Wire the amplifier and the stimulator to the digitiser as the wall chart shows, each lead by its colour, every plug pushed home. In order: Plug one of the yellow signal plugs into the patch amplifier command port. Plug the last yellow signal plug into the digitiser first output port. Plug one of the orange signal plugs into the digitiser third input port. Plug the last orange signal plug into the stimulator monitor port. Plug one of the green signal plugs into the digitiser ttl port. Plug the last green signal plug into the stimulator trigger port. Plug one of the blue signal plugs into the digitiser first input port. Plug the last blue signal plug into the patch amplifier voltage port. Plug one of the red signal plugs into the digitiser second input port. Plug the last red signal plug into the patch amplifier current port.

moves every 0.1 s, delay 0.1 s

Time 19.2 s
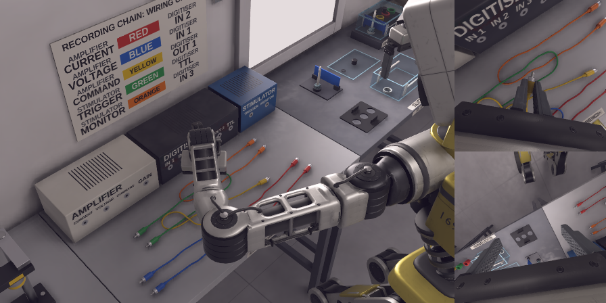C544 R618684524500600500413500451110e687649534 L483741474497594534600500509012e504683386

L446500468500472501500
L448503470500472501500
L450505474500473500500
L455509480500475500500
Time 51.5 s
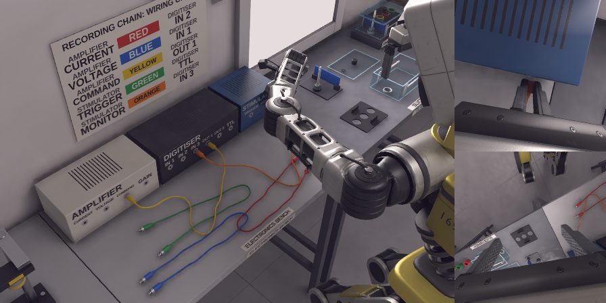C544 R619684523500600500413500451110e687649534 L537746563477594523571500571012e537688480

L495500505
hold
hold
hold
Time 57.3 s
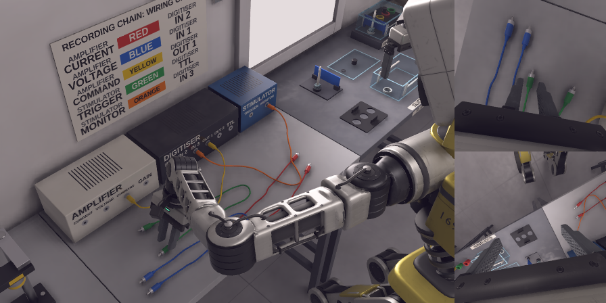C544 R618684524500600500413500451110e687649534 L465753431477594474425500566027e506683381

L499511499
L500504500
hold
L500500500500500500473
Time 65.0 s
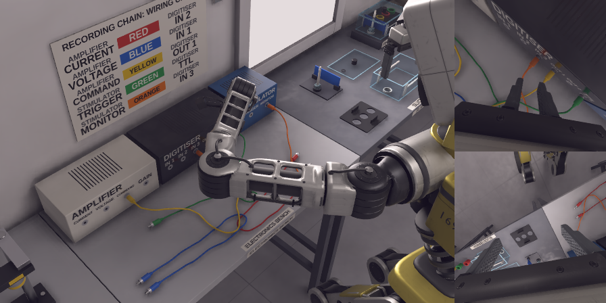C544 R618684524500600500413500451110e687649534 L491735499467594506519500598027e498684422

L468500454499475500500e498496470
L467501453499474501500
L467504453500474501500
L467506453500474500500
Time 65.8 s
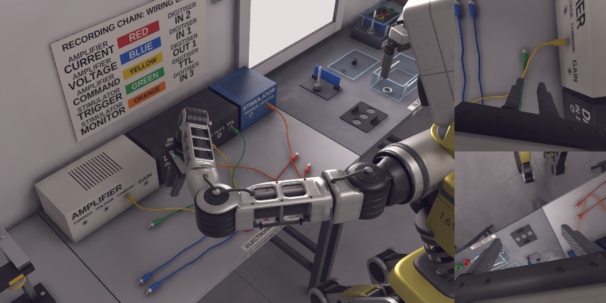C544 R618684524500600500413500451110e687649534 L464739461471594482448501586027e499684401

L490506485500492501500
hold
hold
hold
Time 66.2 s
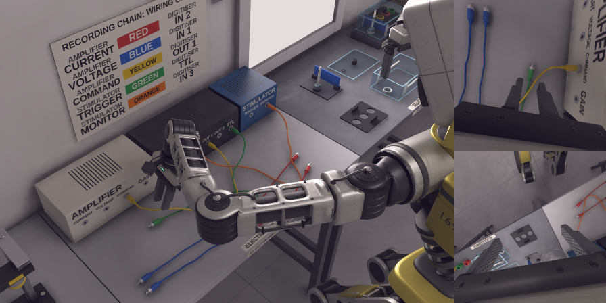C544 R618684524500600500413500451110e687649534 L461741455472594479440500580027e500684399

hold
L496508497500500500494
L492516494
L489525492
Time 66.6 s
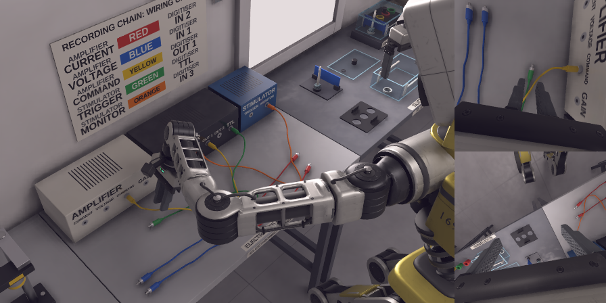C544 R618684524500600500413500451110e687649534 L459745454472594479440500580021e500685399

L489529493501499499500
L492527495
L496521497500500500500
L499511498
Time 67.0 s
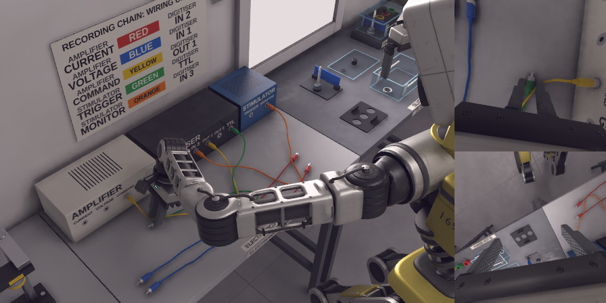C544 R618684524500600500413500451110e687649534 L455755452473594479439500580021e500687400

L500504499
hold
hold
L500501500500500500478
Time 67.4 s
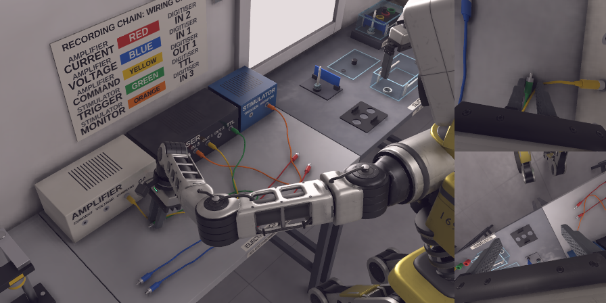C544 R618684524500600500413500451110e687649534 L455756452473594479440500580021e500687400

hold
hold
hold
hold
hold
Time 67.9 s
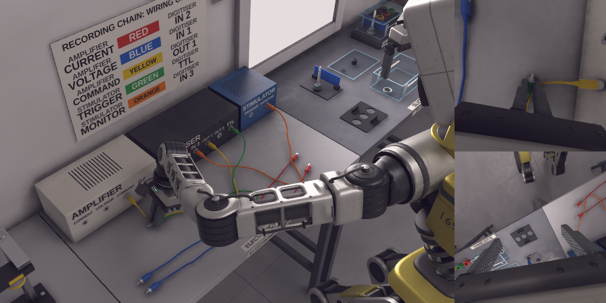C544 R618684524500600500413500451110e687649534 L455756452472594480440500580011e500687400

L503491501500503499500
L506479505500507499500
L512468514500512500500
L519464523499516500500
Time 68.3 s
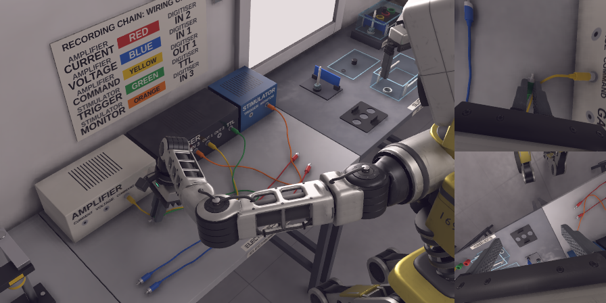C544 R618684524500600500413500451110e687649534 L458748455471594483448500585011e500686398

L529469533499519500500e497492509
L537477541500520500500e496492516
L541484545500520500500
L542490546500520499500
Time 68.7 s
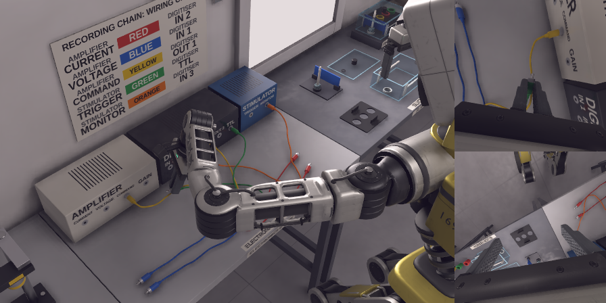C544 R618684524500600500413500451110e687649534 L473738471467594491475500597011e499683404

L542494548500519499500
L543497548500518499500
L544499548501518499500
L544499548501518499500
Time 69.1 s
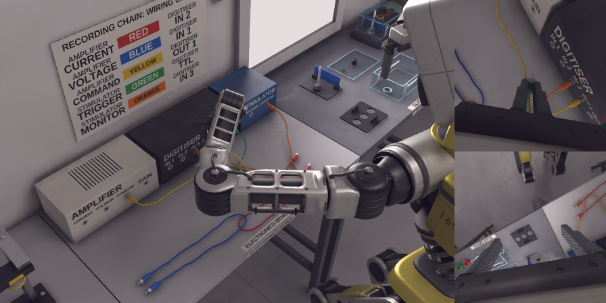C544 R618684524500600500413500451110e687649534 L491736491466594500502500600011e498684420

L544499548501518500500e506498544
L544499548500518500500
L544499548500518500500
L544500549501519500500
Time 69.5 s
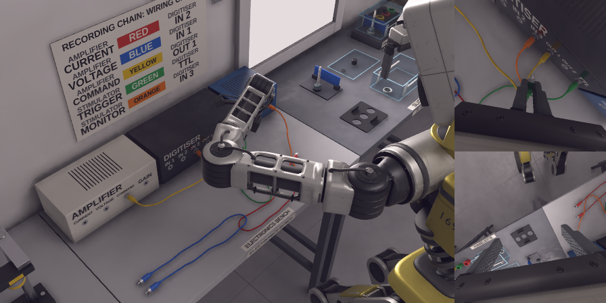C544 R618684524500600500413500451110e687649534 L510735512468594509529501596011e502683440

L542504549501520500500
L540508548501521500500
L534515544500521500500
L527519539500520499500
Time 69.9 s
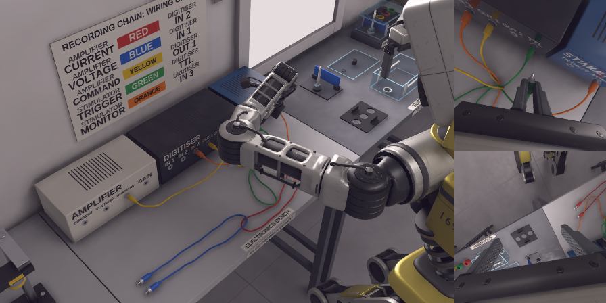C544 R618684524500600500413500451110e687649534 L527739532472594518556501583011e511686457

L518519529501516499500
L510516518501512500500
L503509509
hold
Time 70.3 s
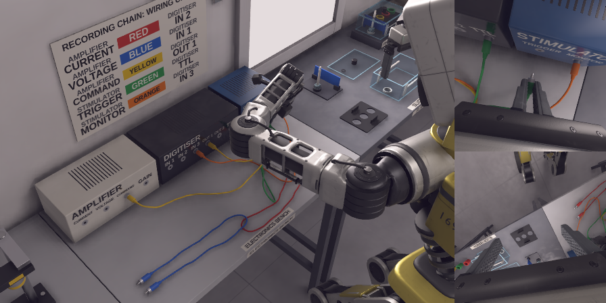C544 R618684524500600500413500451110e687649534 L533745541476594523570500571011e516689463

hold
hold
L494500505501501500500
L489499510
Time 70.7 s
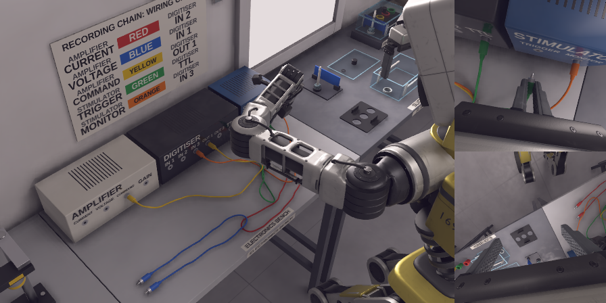C544 R618684524500600500413500451110e687649534 L532745542476594524571500571011e516689463

L486499514
L486499515
L488500512
L491500508
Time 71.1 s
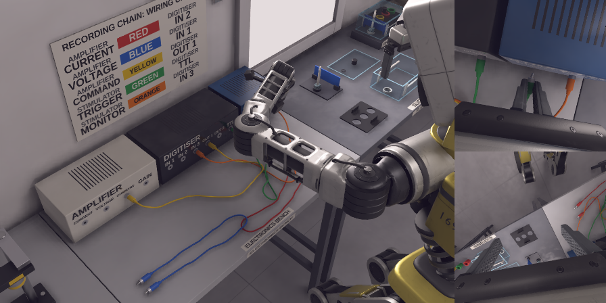C544 R618684524500600500413500451110e687649534 L526745548477594524571499571011e518689466

L494500506
L494500506
L492499507
L491499508
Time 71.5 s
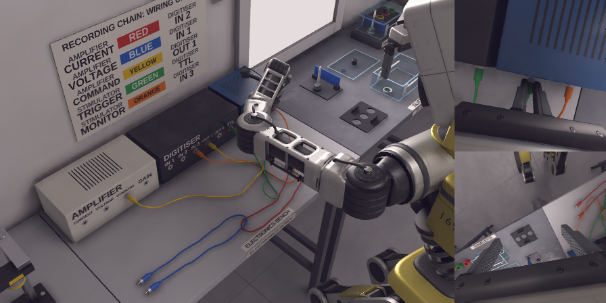C544 R619684523500600500413500451110e687649534 L524745550477595523571500570011e520689467

hold
hold
hold
L497500501
L500500499
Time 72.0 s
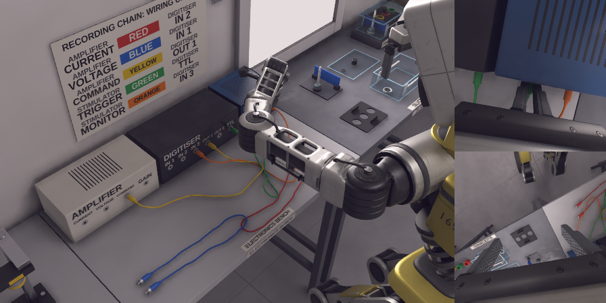C544 R618684523500600500413500451110e687649534 L524745551477595523571500571011e520689467

hold
L500499499
hold
hold
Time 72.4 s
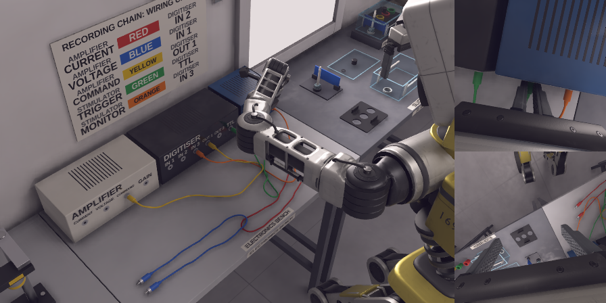C544 R618684524500600500413500451110e687649534 L524745551477594525571499571011e520689467

L500499499500500501515
hold
hold
hold
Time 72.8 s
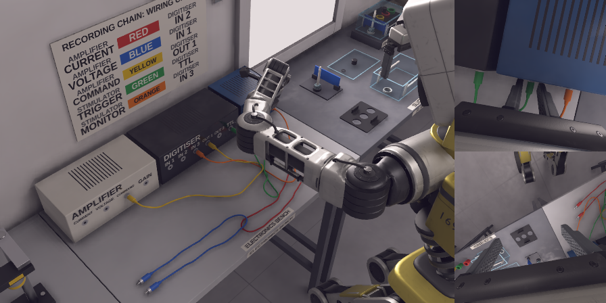C544 R618684524500600500413500451110e687649534 L524745550476594525571500571026e519689467

L502496498
L506486495
L505478487500497500500e492485493
L500474475500494500500
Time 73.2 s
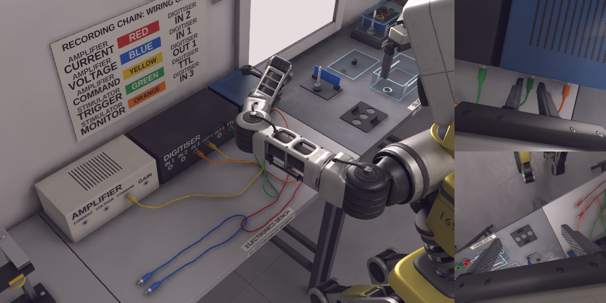C544 R618684524500600500413500451110e687649534 L525740548475594524570500572026e518686465

L492479463500490500500
L483488455499486500500
L477496452499484500500
L474499451499484500500
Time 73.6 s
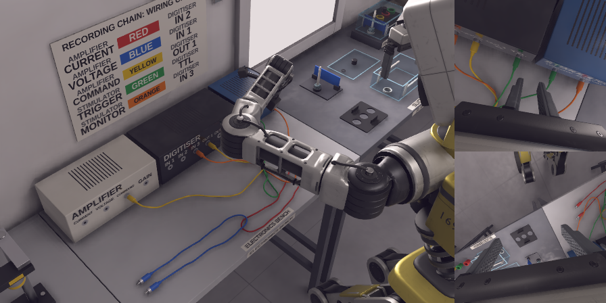C544 R618684524500600500413500451110e687649534 L519734530471594519556500583026e508682452

L474500449500483500500
L473501448500482500500
L473501448499482499500
L473500449499483499500
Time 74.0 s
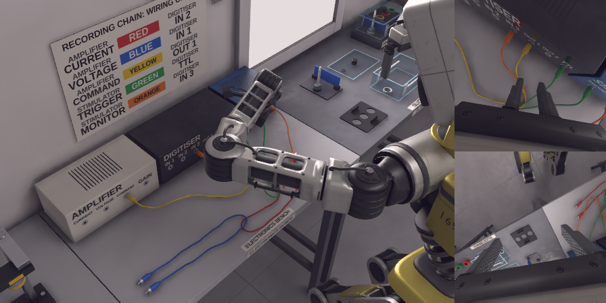C544 R618684524500600500413500451110e687649534 L508734508467594512533500594026e501683434

L473500448499483500500
L472501447499482500500
L472501446500482500500
L472500446500482500500
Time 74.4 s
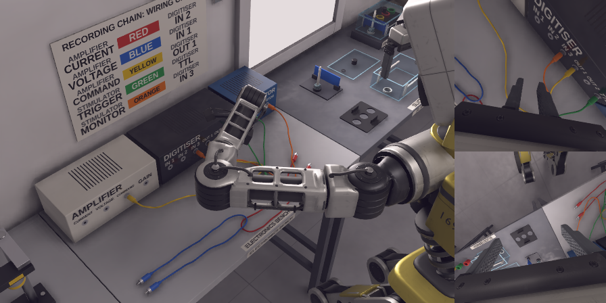C544 R618684524500600500413500451110e687649534 L496734485466594503507500600026e498683414

L472500446499481500500
L472500446499481500500
L472500445500481500500
L472500444500482500500
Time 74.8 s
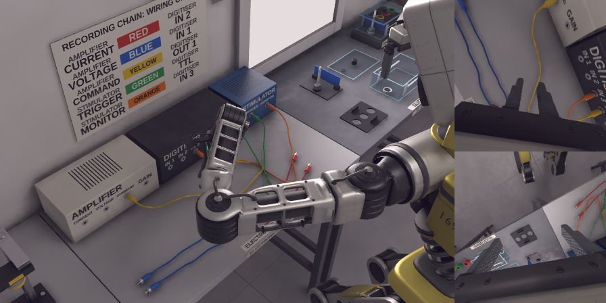C544 R618684524500600500413500451110e687649534 L484734462466594493479500598026e501683393

L471501444500481500500
L471501444500481500500
L471503444499481500500
L471506444499481500500e516500472
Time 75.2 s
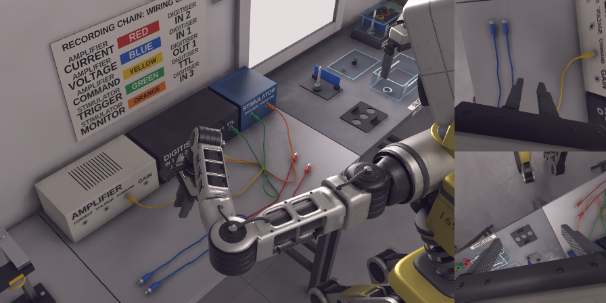C544 R618684524500600500413500451110e687649534 L471734438470594484453500588026e508682377

L473509448500483500500e515501476
L476512453500485501500e512501482
L481512463500487501500e508499489
L486510473500490500500e504499494
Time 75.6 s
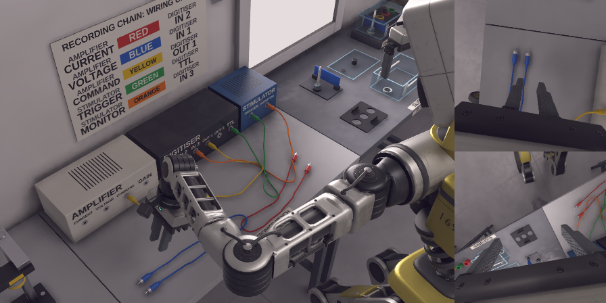C544 R618684524500600500413500451110e687650534 L461739418474594478434499575026e514682369

L491506484500494500500e502499497
L496503493e500500499
Le500501499
hold
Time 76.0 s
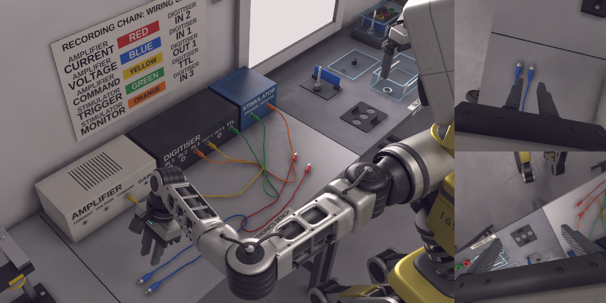C544 R618684524500600500413500451110e687649534 L459741413475594476430499571026e514682368

hold
L497508498
L494518495
L492527494499501500500
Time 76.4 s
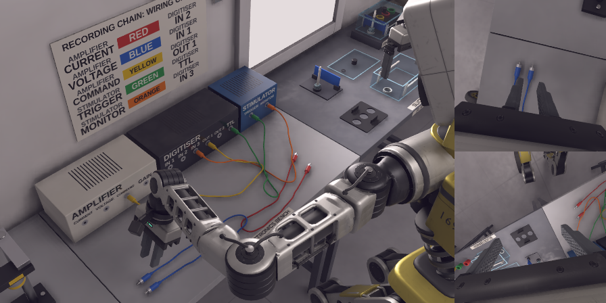C544 R618684524500600500413500451110e687649534 L457744412475594476430500571026e514682369

L492531494
L494529495
L497522496
L499511499
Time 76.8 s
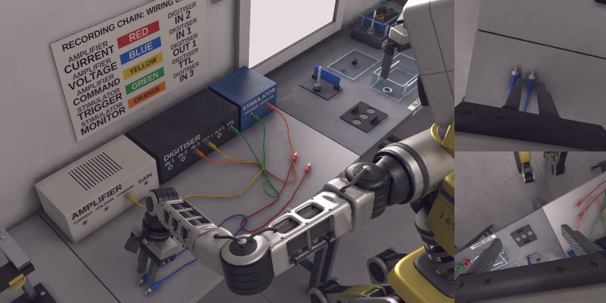C544 R618684524500600500413500451110e687649534 L455756410475594476431500572026e512682371

hold
L500500500
L500500500500500499473
hold
hold
